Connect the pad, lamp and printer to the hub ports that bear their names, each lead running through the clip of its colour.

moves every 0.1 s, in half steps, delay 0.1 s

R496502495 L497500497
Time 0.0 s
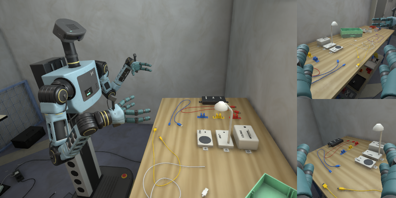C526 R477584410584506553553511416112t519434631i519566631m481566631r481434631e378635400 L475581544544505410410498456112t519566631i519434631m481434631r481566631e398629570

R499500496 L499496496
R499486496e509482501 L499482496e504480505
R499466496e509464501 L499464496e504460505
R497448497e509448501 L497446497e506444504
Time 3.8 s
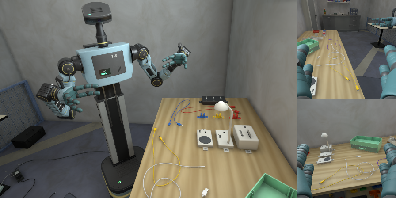C526 R424567411594506466466511407112t519434631i519566631m481566631r481434631e357617482 L528564494456506410410498544112t519566631i519434631m481434631r481566631e503612571

B503531446
B502526453
B501521462
B501516470
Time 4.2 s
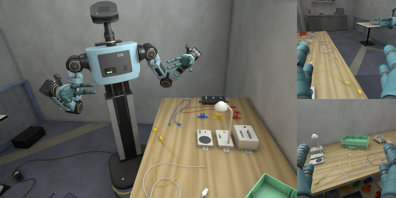C526 R417567416588506453453511413112t519434631i519566631m481566631r481434631e361617497 L532564483443506418418498557112t519566631i519434631m481434631r481566631e519612561

B501511480
B500506489
hold
hold
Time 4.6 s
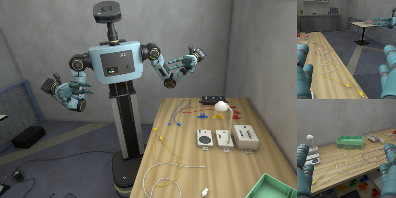C526 R413567419584506446446511417112t519434631i519566631m481566631r481434631e363617503 L533564476437506423422498563112t519566631i519434631m481434631r481566631e525612557

hold
hold
hold
E502500
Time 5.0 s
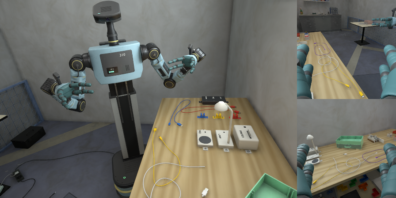C526 R412567419584506446446511417112t519434631i519566631m481566631r481434631e363617503 L533564476437506423422498563112t519566631i519434631m481434631r481566631e525612557

E516502
E543505
E577508
E610512
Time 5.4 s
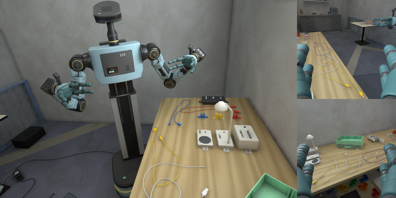C526 R413567419584506446446511417112t519434631i519566631m481566631r481434631e363617503 L533564476437506423422498563112t519566631i519434631m481434631r481566631e525612557

E635514
E647516
E646516
E632514
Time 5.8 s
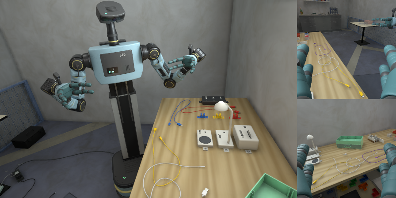C526 R413567419584506446446511417112t519434631i519566631m481566631r481434631e363617503 L533564476437506423422498563112t519566631i519434631m481434631r481566631e525612557

E605511
E569508
hold
hold
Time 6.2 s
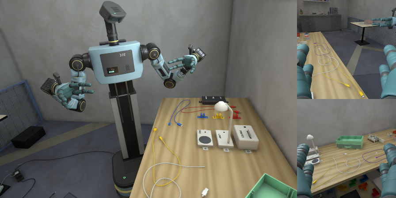C526 R413567419584506446446511417112t519434631i519566631m481566631r481434631e363617503 L533564476437506423422498563112t519566631i519434631m481434631r481566631e525612557

hold
hold
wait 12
L498496501499500503500
L497488499497500510500e501500502
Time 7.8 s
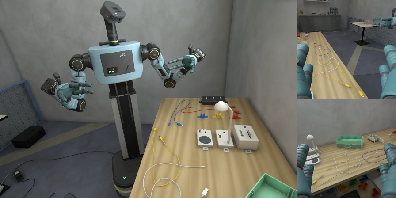C526 R413567419584506446446511417112t519434631i519566631m481566631r481434631e363617503 L533564476437506423422498563112t519566631i519434631m481434631r481566631e525612557

L497472497496498521500e501498508
L498452494494498539500e502496514
L501432493493498557500e500494517
L510414492493500578500e502492521
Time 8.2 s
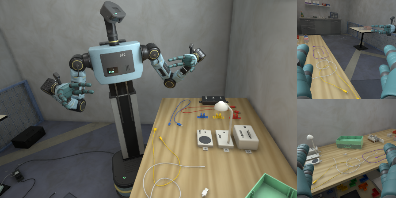C526 R413567419584506446446511417112t519434631i519566631m481566631r481434631e363617503 L533560475437498422423491563112t519566631i519434631m481434631r481566631e526611558

L523400493494502597500e502490525
L545394493498504617500e501488530
L570398491501508637500e501486534
L601416489504514656500e500484537
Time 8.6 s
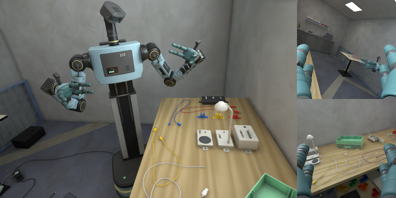C526 R413567419584506446446511417112t519434631i519566631m481566631r481434631e363617503 L536544474446466423437456564112t519566631i519434631m481434631r481566631e527610562

L630446485507518672500e500482539
L657490478511518683500e500482539
L673538474513512687500e502480536
L679582478515498682500
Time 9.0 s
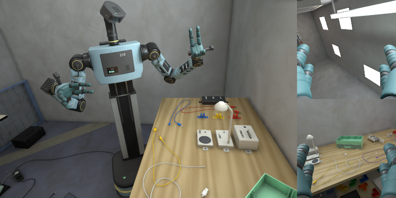C526 R413567419584506446446511417112t519434631i519566631m481566631r481434631e363617503 L553533472480437425493424565112t519566631i519434631m481434631r481566631e528606568

L672622487517486672500
L648656499522476662500
L615684512528472655500
L575702526533468646500
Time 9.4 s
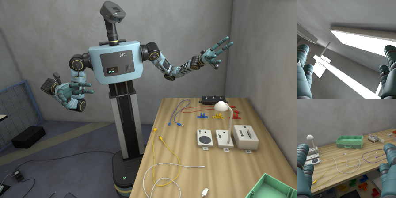C526 R413567419584506446446511417112t519434631i519566631m481566631r481434631e363617503 L587550468546461420568457560112t519566631i519434631m481434631r481566631e529603573

L540704540538466631500
L514688557543462612500
L495662569546464593500
L483634576548466578500
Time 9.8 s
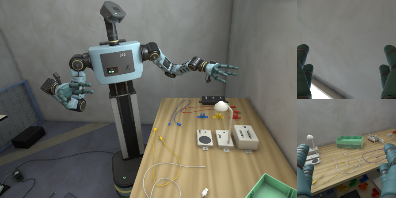C526 R413567419584506446446511417112t519434631i519566631m481566631r481434631e363617503 L597581472567516428573499568112t519566631i519434631m481434631r481566631e531599577

L475608577545470564500
L470582570540474551500
L473560561533480539500e516482507
L477540546524486527500
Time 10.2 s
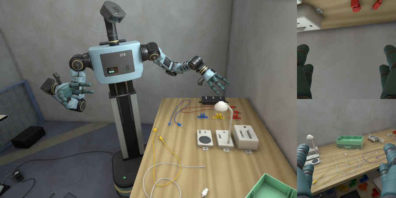C526 R413567419584506446446511417112t519434631i519566631m481566631r481434631e363617503 L594606486560564453555509583112t519566631i519434631m481434631r481566631e533596578

L486522529516492517500
L493508514
hold
hold
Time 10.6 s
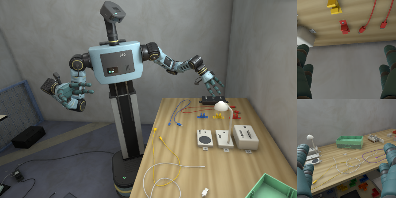C526 R413567419584506446446511417112t519434631i519566631m481566631r481434631e363617503 L591612493554576465549506587112t519566631i519434631m481434631r481566631e534594579

hold
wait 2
L499496503
hold
hold
